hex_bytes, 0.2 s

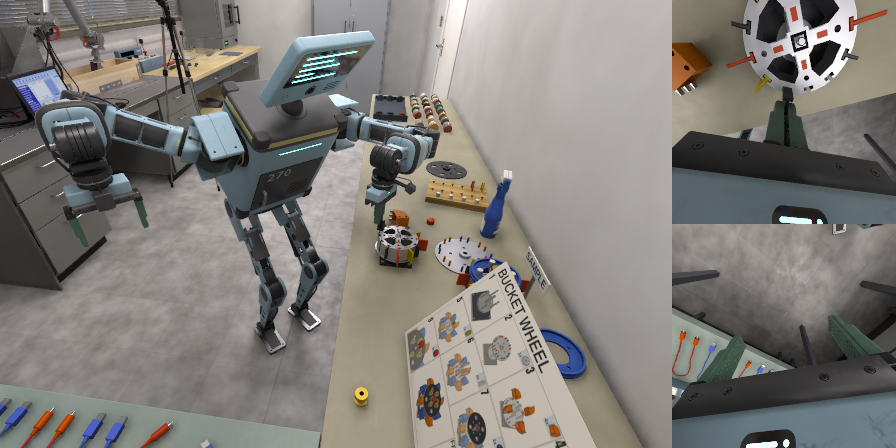R -482 468 629, 0 100 0, 77 0 64, 110. L 155 599 902, 0 100 -1, -60 0 -80, 3. Base. Camera 708, 2 57 82, 100 -3 0

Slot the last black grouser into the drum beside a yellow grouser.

8008008008008008000007FF802847800800800FFF800800800
